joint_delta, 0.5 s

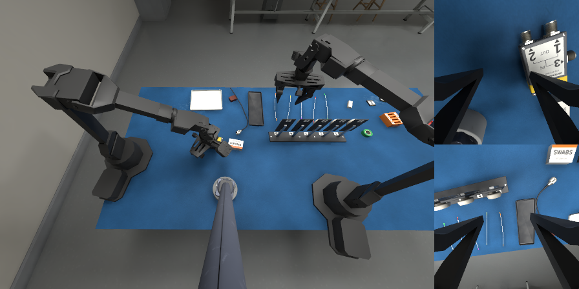R joints 46 11 77 -1 92 43, 348 -174 217, 0 -2 -100, -5 100 -2, 66. L joints 76 11 111 0 58 -37, 152 114 46, 0 1 -100, 92 -39 0, 66. Camera -99 12 647, 43 9 -90, 20 -98 0

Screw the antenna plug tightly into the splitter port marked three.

L487518464500516547499
